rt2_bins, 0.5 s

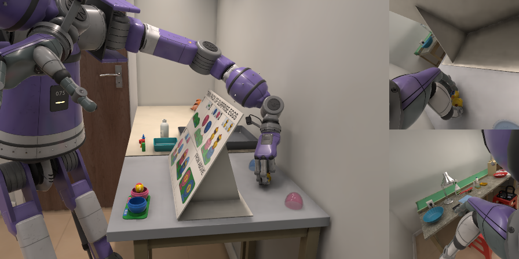R 427 -242 329, 74 -9 -67, -13 -99 0, 96, tips 15 -12 123, 21 106 124, 4 106 125, -13 107 122. L 484 394 19, 15 8 -99, -17 98 5, 37, tips 15 -21 124, 24 -74 125, 6 -73 125, -10 -40 60. Base. Camera 789 -428 408, -55 79 -27, 81 58 1

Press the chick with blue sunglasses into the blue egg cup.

0 128 128 128 128 128 128 0 128 128 128 128 128 128 128 128 128 128 128 128 118 115 165 141 129 124 196 128 128 128 128 128 128 128 128 128 128 127 126 128 128 128
